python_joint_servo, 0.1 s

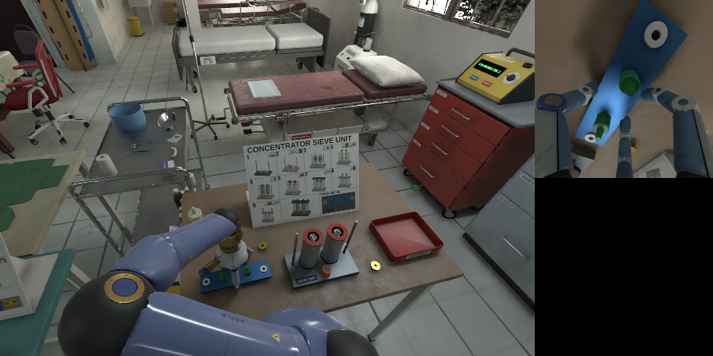R joints 102 -59 113 126 75 55 -37, 393 148 23, 0 0 -100, 100 0 0, 60, tips 0 -48 147, 28 18 145, -28 19 145. Torso joints 581. Base. Camera 21 133 760, 71 -16 -69, -23 -97 0
arm.servo_j([1.781, -1.037, 1.967, 2.199, 1.305, 0.968, -0.646])
arm.gripper.move(0.060)
arm.move_thumb(0.000, -0.048, 0.147)
arm.move_index(0.028, 0.018, 0.145)
arm.move_middle(-0.028, 0.019, 0.145)
torso.move(0.581)
base.move(0.000, 0.000, 0.000)

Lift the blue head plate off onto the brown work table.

arm.servo_j([1.784, -1.040, 1.971, 2.197, 1.307, 0.968, -0.647])
arm.gripper.move(0.045)
arm.move_thumb(0.000, -0.027, 0.143)
arm.move_index(0.029, 0.006, 0.143)
arm.move_middle(-0.029, 0.006, 0.143)
